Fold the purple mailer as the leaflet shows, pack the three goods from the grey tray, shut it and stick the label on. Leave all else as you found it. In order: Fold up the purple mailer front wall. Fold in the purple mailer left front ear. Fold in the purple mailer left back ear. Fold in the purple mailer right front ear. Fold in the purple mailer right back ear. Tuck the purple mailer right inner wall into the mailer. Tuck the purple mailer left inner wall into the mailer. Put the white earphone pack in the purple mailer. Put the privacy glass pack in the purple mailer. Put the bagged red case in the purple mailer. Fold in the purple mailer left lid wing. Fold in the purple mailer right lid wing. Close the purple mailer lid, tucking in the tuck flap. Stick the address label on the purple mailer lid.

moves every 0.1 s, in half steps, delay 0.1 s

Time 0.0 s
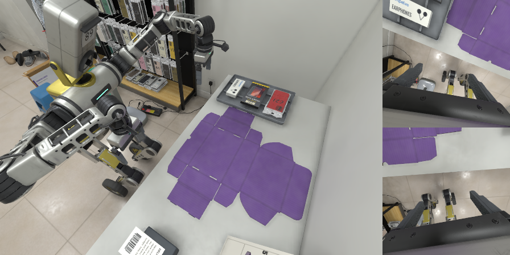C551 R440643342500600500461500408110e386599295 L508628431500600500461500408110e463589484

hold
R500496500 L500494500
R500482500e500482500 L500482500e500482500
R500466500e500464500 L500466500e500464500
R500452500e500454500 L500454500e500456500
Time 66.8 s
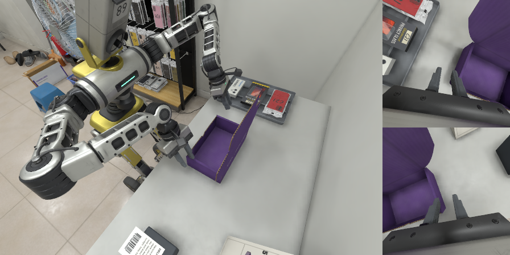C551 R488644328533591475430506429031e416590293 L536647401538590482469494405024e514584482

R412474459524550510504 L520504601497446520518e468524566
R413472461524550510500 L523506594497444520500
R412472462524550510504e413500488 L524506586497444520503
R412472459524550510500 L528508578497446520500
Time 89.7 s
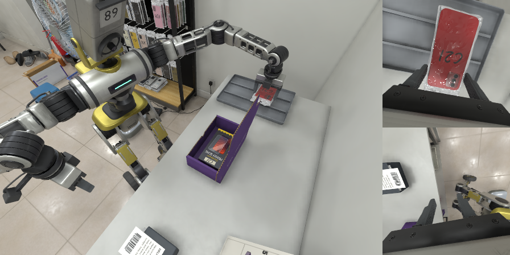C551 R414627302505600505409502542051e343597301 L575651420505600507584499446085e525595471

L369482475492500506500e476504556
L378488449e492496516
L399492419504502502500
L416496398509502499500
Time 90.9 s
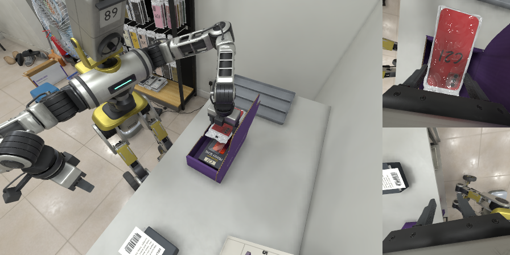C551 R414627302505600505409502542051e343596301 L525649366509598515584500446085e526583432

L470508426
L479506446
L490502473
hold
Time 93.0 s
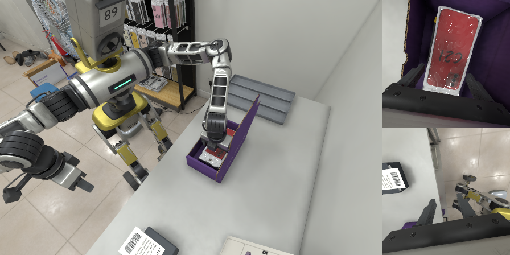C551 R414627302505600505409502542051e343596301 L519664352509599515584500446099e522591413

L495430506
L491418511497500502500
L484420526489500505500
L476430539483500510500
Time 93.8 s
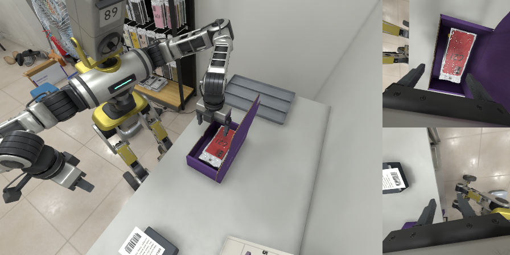C551 R414627302505600505409502542051e343596301 L513638361502600501584499446099e525580432

hold
hold
B500500501
B500500511
B500500528
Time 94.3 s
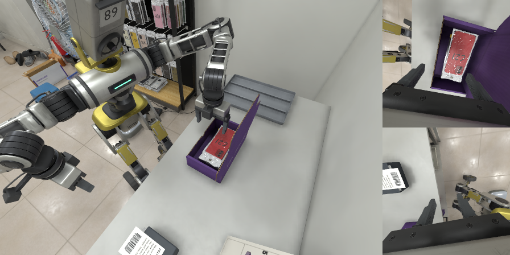C551 R414627302505600505409502542051e345596300 L513637362500600500584499446099e525580435

R503500500 L504500502 B500500545
B500500554
L501500502 B500500553
B500500543
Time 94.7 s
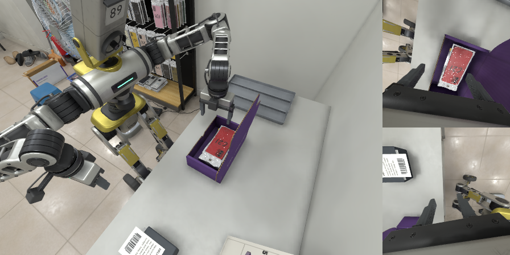C551 R427627304504600506405502531051e357596294 L518637375500600500590500456099e522580447

B500500526
L499500498
R497500500 L498500497
hold
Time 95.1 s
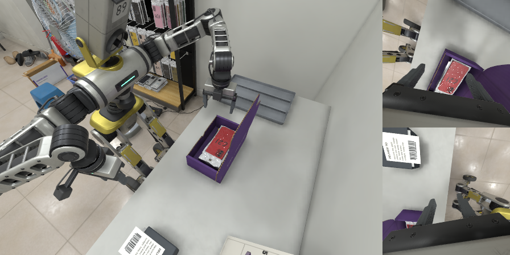C551 R437627306503600506403502523051e368596290 L521637385500600500593499464099e518580457

hold
hold
R533498506508506494500 L524488513494506499497
R571496511516510488500 L550476529489512498500
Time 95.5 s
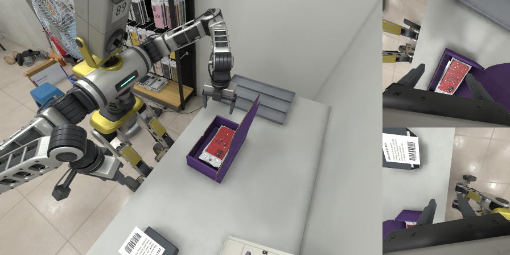C551 R436627306504600506403502523051e368596290 L521637384500600500593499464099e519580456

R605494517522514487500 L574464543483516500497
R623492518527518483500 L587458547480518499500
R631490520529520479500 L594456544482518498497
R634490520531520478500e575492499 L594458532487518499500
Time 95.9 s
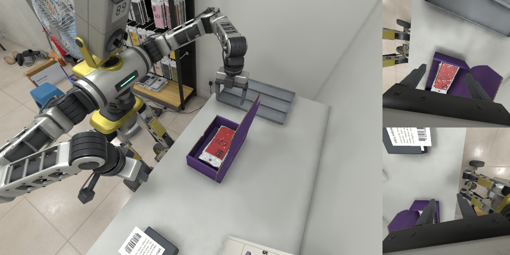C551 R457626309514597521406507534051e380594288 L535630392501599488589494454093e518583468

R635492517529520479500e576492503 L588462499498514501497
R631494513527520483500 L579470469510508503500
R611500498519516492500 L559480451517502503497
R590504485510510500500 L545488449518500502500
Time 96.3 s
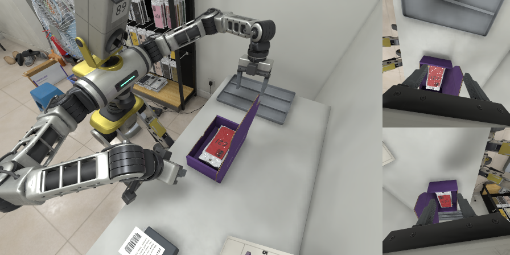C551 R488624312532586538414510550051e402592289 L556621392497599487584495445084e519582455

R577504477505506507500 L533494453516500501497
R572510471499504513500 L513506464510498500500
R567514467495502518500 L499514474504498499497
R555516481494502516500 L496514483502500499500
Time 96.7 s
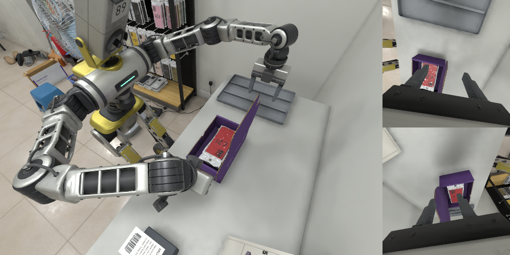C551 R503625307529587540416504554051e417592293 L561620383496600496584501446081e518582439

R538518502 L499506491500500500497
R521516512500500503500 L499500496500500500500
L499498498500500500497
R501502502
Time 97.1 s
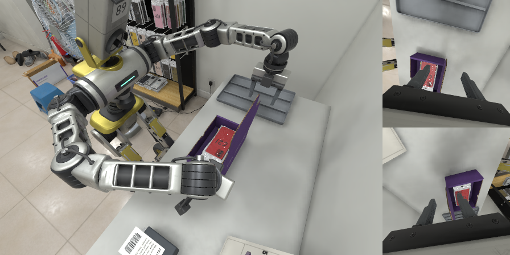C551 R512629307522590538416498554051e430592301 L561622381496600496584502446075e517583437

L500500500500500500497
hold
L500500500500500500497
R500500500498500501489 L500500500500500500471
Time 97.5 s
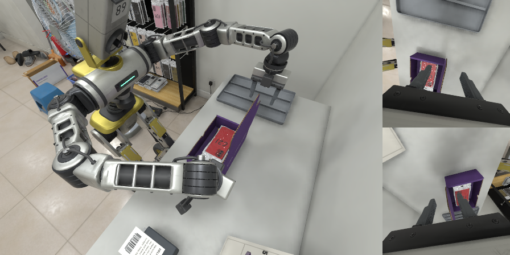C551 R512629307522590538416498554051e431592301 L561622381496600496584502446069e517583436

R502514506499500498500 L498514501
R507534517498500497481 L496538501499500498490
R506534515 L496538501498500497500
R503516508499500498470 L498520501499500498470
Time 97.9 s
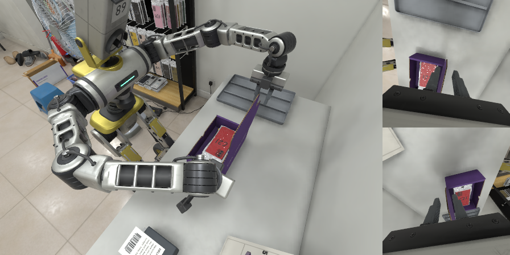C551 R513633308523590537416499554030e430594300 L560626381496600496584501446030e518584439

hold
hold
R498500501500508500500 L497500502500492500500
R492500506500518500500 L492500503500482500500
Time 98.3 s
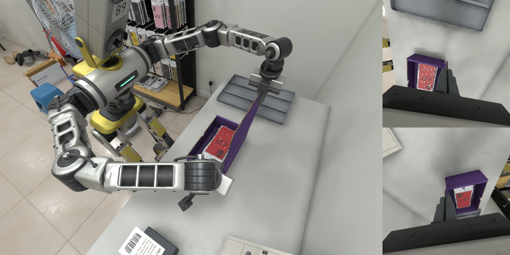C551 R513635309524590536416500555002e429594299 L560628381497600495584500446002e519585441

R487500509500532500500 L487500506500468500500e499488520
R483500514501542502500 L481500508500458500500
R482500520500548500500e452480480 L477500506500452500500
R483500522500550500500e458474486 L478500503501450502500
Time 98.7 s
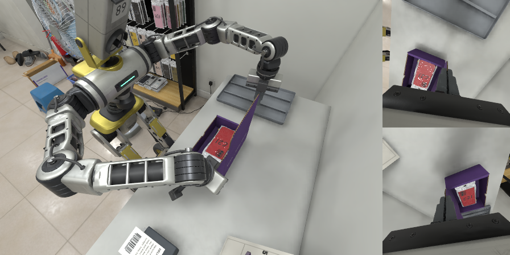C551 R511635311531590530430500571002e422593296 L558628383498600495594500465002e519583445

R486500525501550502500e468474493 L477500502501448502500
R488500525501550502500 L477500502501450502500
R490500527500550500500 L477500499500450500500
R492502527499548498500 L476500497499450498500
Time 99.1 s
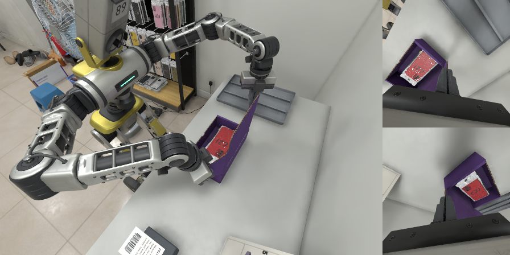C551 R507635316541590517461500592002e414588294 L553628383500600494600500502002e519581450

R495504528497548495500 L473502497497450495500
R495506528495550489500 L472504495491450491500
R496510530495550486500 L474508494490450490500
R501510529496548483500 L474508491488450489500
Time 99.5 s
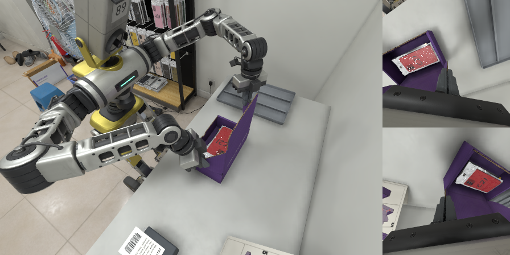C551 R506635322548588498498503600002e413582295 L547629383507599492592497538002e518579455

R505512528496548483500e531472527 L476510490486450490500
R507512527498550484500e542476532 L478510489484452492500e492484513
R510512527500550483500e549484534 L478510486484452492500
R511514526501548480500 L481510484483452493500
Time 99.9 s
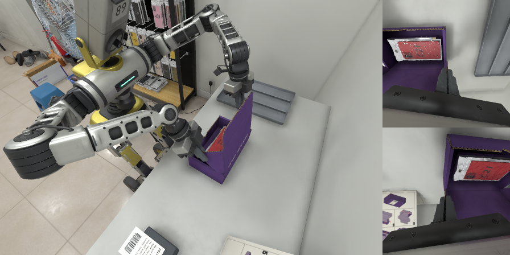C551 R506638329554580474539503592002e422575302 L541631381520597486568496573002e516576459

R509516520498538480500 L484512487480460489500
R506518513495524479500 L487516495482474485500
R503522508491512477500 L488518501483488480500
R499526506487506475500 L491522504483496475500
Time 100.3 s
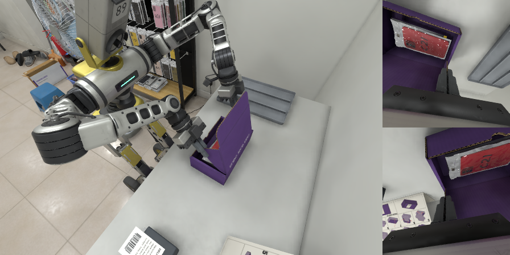C551 R508640332557571459559498581002e429576307 L538634379531593481549502587002e516575461

R500528503484502474500 L492526506483500475500
R498528501484500477500e527520510 L492526506484500474500
R499528498484498477500e527522510 L493526505487502475500
R499528496483496480500 L496526505488504476500
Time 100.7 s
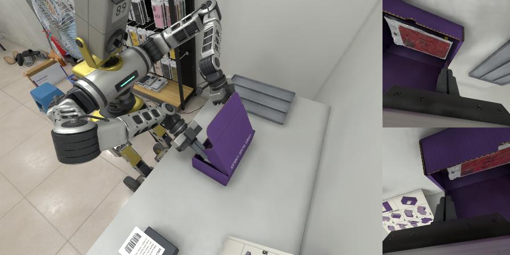C551 R507645333568554451560496580002e434580309 L536639380548582470548504588002e516576466

R500526497483494483500 L498526504489504478500
R502524496487494485500 L500522503493504480500
R500518497490496490500 L500514500496504488500
R502510499 L500506500499502496500
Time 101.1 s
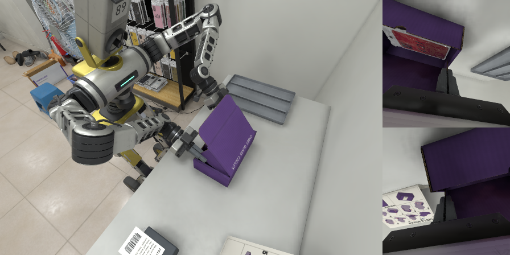C551 R507650333577536448557497582002e439586310 L535644381561569461551503586002e517580468

hold
hold
L502500499503500500516
hold
